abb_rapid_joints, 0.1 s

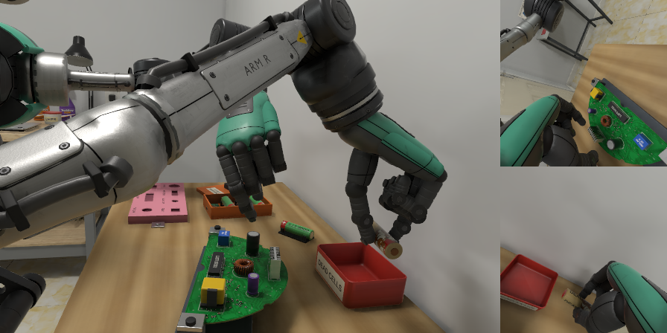R joints 85 46 -55 97 50 -88 47, 637 -221 922, -1 -1 -100, 99 -14 -1, 5, tips 15 33 124, 16 61 125, 7 45 63, -10 43 56, -22 42 50. L joints 103 15 -78 87 96 -67 -46, 514 -125 927, 32 -2 -95, 34 94 10, 26, tips 15 -19 124, 15 -77 126, 6 -44 74, -10 -40 66, -21 -39 60. Torso joints 152. Base. Camera 420 -532 1071, 20 95 -23, 98 -20 6
T_ROB_R: MoveAbsJ [85.0,45.9,-54.9,96.8,49.8,-88.2,47.0], vmax, fine, tool0;
T_ROB_R: g_MoveTo 4.8;
T_ROB_R: Set_thumb [14.7,33.3,123.7];
T_ROB_R: Set_index [15.8,61.0,125.0];
T_ROB_R: Set_middle [6.8,45.1,62.8];
T_ROB_R: Set_ring [-10.0,43.3,55.6];
T_ROB_R: Set_little [-21.9,41.9,50.5];
T_ROB_L: MoveAbsJ [103.2,14.6,-77.5,86.6,96.2,-67.5,-46.0], vmax, fine, tool0;
T_ROB_L: g_MoveTo 26.4;
T_ROB_L: Set_thumb [14.9,-19.0,124.4];
T_ROB_L: Set_index [15.0,-77.2,125.6];
T_ROB_L: Set_middle [6.4,-43.6,73.9];
T_ROB_L: Set_ring [-9.8,-40.4,65.7];
T_ROB_L: Set_little [-21.4,-39.3,59.7];
Set_torso [151.8];
Set_base [0.0,0.0,0.0];

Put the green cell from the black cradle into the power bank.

T_ROB_R: MoveAbsJ [89.2,33.0,-59.0,90.4,40.8,-98.2,62.7], vmax, fine, tool0;
T_ROB_R: g_MoveTo 0.0;
T_ROB_R: Set_thumb [16.9,47.7,118.9];
T_ROB_R: Set_index [18.1,45.9,119.8];
T_ROB_R: Set_middle [6.8,45.2,62.8];
T_ROB_R: Set_ring [-10.1,43.5,55.5];
T_ROB_R: Set_little [-21.5,41.9,50.4];
T_ROB_L: MoveAbsJ [102.6,18.2,-75.9,81.1,103.4,-74.8,-65.7], vmax, fine, tool0;
T_ROB_L: g_MoveTo 27.5;
T_ROB_L: Set_thumb [14.9,-17.0,124.4];
T_ROB_L: Set_index [15.0,-76.9,125.6];
T_ROB_L: Set_middle [6.4,-43.6,73.4];
T_ROB_L: Set_ring [-9.9,-40.6,65.7];
T_ROB_L: Set_little [-21.2,-39.3,59.7];
Set_base [0.0,0.1,0.0];
